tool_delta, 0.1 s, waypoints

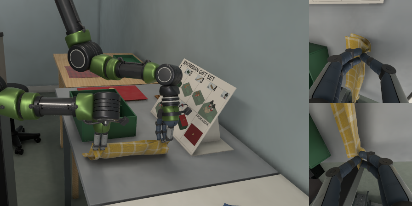R -144 552 977, -11 95 28, 22 30 -93, 0, tips 0 -8 146, 12 5 147, -12 4 147. L 74 553 1062, -11 95 28, 35 30 -89, 0, tips 0 8 145, 12 -5 147, -12 -5 147. Base. Camera 636, 3 37 93, 100 -8 0

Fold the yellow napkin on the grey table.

R507559528509499500500t500523487i500482491m500483491 L501558526508500500500t500479489i500516492m500517491 B500500500
